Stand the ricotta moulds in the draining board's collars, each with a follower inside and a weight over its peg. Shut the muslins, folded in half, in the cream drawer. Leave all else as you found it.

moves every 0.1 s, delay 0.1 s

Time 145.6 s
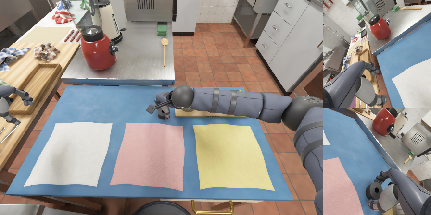C552 R501636352500600500457500590048t515514625i524576626m506577626r490540566l479539560e589578307 L381603329500600500507500400066t515494625i523413625m506412626r490460566l478461560e360547228 E500552

Rt500505500i500501500
Rt500505500
Rt500503499i500498500m500497499
Rt501511498i499493499m500493498r500500498l500500498
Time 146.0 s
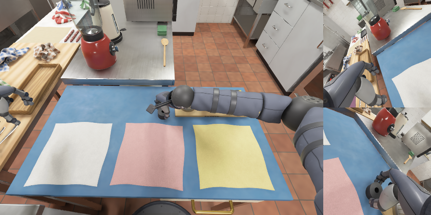C552 R501636352500600500457500590044t515518625i524577626m506578626r490540566l479539560e589578307 L381603329500600500507500400066t515494625i523413625m506412626r490460566l478461560e360547228 E500552

Rt501519496i499489498m500488497r500500497
Rt501522495i499488498m500488497r500500497l501500497
Rt501523495i499488498m500487497r500500497
Rr500500497l501501497
Rr500500497
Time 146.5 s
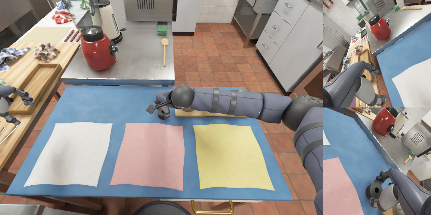C552 R501636352500600500457500590041t515519624i524575625m506576625r490540562l479539556e589578307 L381603329500600500507500400066t515494625i523413625m506412626r490460566l478461560e360547228 E500552

Rr500500497l500500498
R500496500r500501497l500500498
R500490500
R500482501
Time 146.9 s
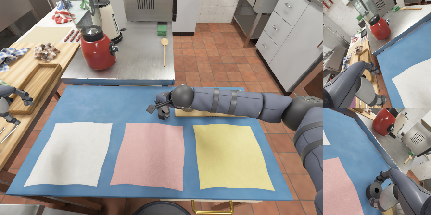C552 R501634352500600500457500590041t515519624i524574625m507575625r490541558l479540553e589578307 L381603329500600500507500400066t515494625i523413625m506412626r490460566l478461560e360547228 E500552

R500474500r500501498l500501498e502485504
R500467500e502482505
R500462500e502481505
R503461500t502523495r499502499l500501499e504480504
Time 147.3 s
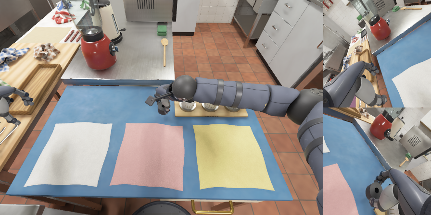C552 R501624352500600500457500590041t515519624i524574625m507575625r490542556l478541551e590573308 L381603329500600500507500400066t515494625i523413625m506412626r490460566l478461560e360547228 E500552

R508461500500501500500e507479502
R515465500500503500500e510480499
R521469501500504500500
R527475502500505500500
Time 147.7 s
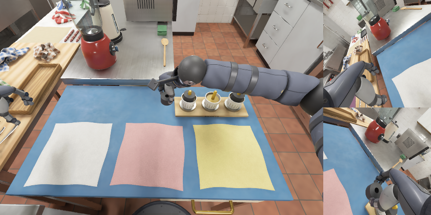C552 R505609352500600500460500592041t515519624i524574625m507575625r490543555l478542550e593565309 L381603329500600500507500400066t515494625i523413625m506412626r490460566l478461560e360547228 E500552

R531483504500506500500
R533490505500507499500
R533493506500508500500
R533495507500508500500
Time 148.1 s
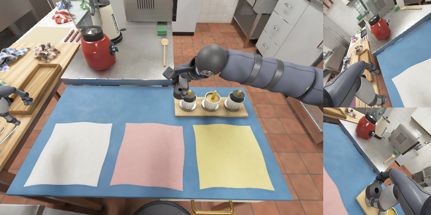C552 R518603354500600500468500595041t515519624i524574625m507575625r490543555l478542550e602561304 L381603329500600500507500400066t515494625i523413625m506412626r490460566l478461560e360547228 E500552

R533496508500508500500
R533496509500508500500e518494486
R533497509500508500500
R532497509500507499500
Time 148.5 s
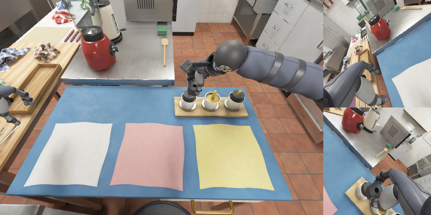C552 R532602358499600500480500598041t515519624i524574625m507575625r490543555l478542550e609560298 L381603329500600500507500400066t515494625i523413625m506412626r490460566l478461560e360547228 E500552

R531497509500507499500t503523495
R529498508500506500500
R527499507500505500500
R525500506500505500500
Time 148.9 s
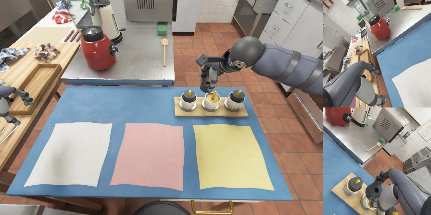C552 R545601361500600500489500599041t516519625i524574625m507575625r490543555l478542550e615559292 L381603329500600500507500400066t515494625i523413625m506412626r490460566l478461560e360547228 E500552

R523502505500504500500
R518504504500503500500
R514506503
R509507502500502499500
